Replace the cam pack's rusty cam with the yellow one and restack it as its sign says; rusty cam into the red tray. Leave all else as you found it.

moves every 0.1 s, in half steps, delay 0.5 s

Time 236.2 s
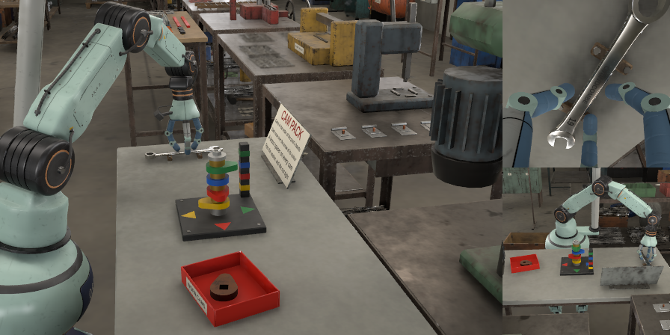C522 R447648659502600493478508597046t500473647i526519647m474520647e422549588

R500482500m501499500
hold
R500500500
hold
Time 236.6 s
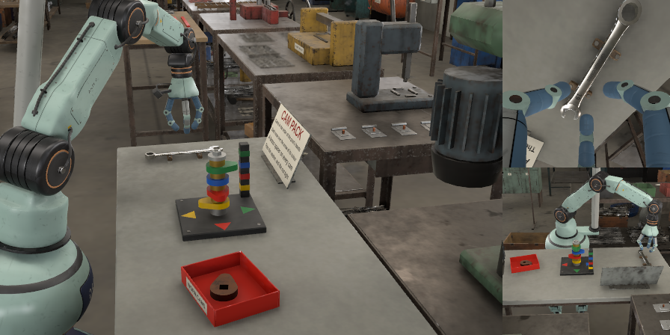C522 R447630659502600493479507597043t500471646i525515647m474515646e420543584

hold
hold
hold
hold
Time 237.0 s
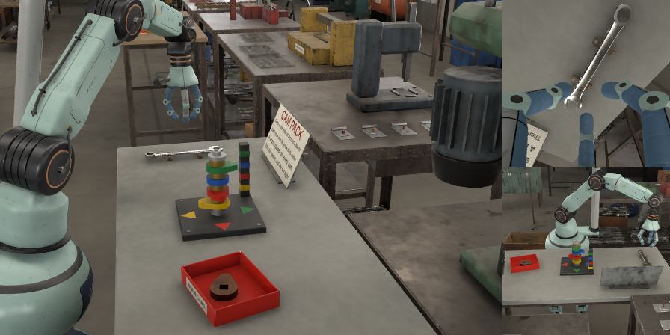C522 R447624659502600493479508597040t500472646i524514647m476514646e420542583

hold
hold
hold
hold
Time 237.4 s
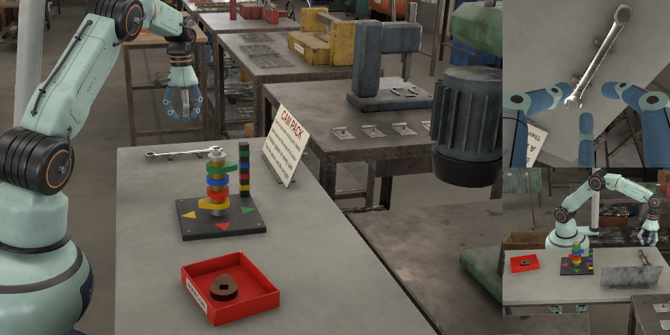C522 R447624659502600493479508597040t500472646i524514647m476514646e420542583

hold
hold
hold
hold
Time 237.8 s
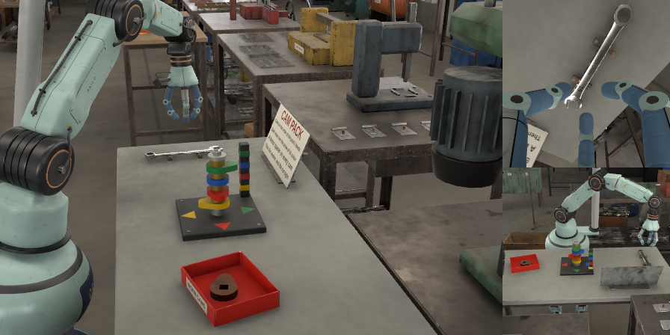C522 R447624659502600493479508597040t500472646i524514647m476514646e420542583

done
